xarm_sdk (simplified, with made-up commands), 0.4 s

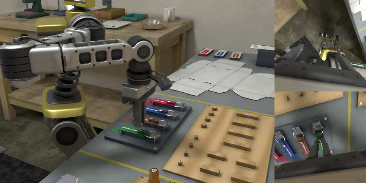R 148 -452 57, 0 0 -100, -68 -74 0, 14. L 180 214 302, 0 0 -100, 0 -100 0, 110. Base. Camera -52 -1162 457, 24 89 -39, 96 -26 0
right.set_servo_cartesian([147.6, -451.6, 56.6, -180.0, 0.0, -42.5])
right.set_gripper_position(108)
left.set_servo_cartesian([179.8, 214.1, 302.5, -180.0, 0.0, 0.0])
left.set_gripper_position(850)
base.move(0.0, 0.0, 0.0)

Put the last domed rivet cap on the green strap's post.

right.set_servo_cartesian([147.3, -451.4, 51.5, -179.9, 0.0, -42.5])
right.set_gripper_position(70)
left.set_servo_cartesian([179.9, 214.2, 302.6, -180.0, 0.0, 0.0])
